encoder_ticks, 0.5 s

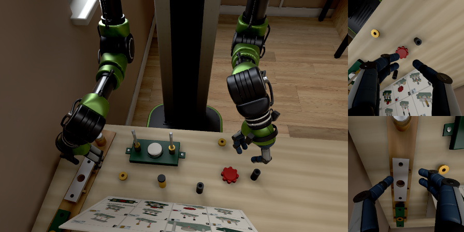R joints -2 5 98 -41 -101 -97, 496 -278 821, 0 1 -100, 0 100 1, 53, tips 0 -36 146, 12 34 147, -12 35 147. L joints -9 -4 122 -31 -90 -134, 459 219 897, 0 0 -100, 71 70 0, 28, tips 0 23 145, 12 -22 146, -12 -22 147. Torso joints 634. Base. Camera 817 53 1542, -59 -8 -80, -10 99 -2
2029,2109,3159,1587,900,942,53,0,-36,146,12,34,147,-12,35,147,1947,1997,3431,1695,1019,521,28,0,23,145,12,-22,146,-12,-22,147,634,0,0,2048

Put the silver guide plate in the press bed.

2058,2187,3015,1586,909,1039,54,0,-36,145,12,36,147,-12,36,146,1947,1996,3432,1695,1018,521,27,0,23,145,12,-22,146,-12,-22,147,634,0,0,2048
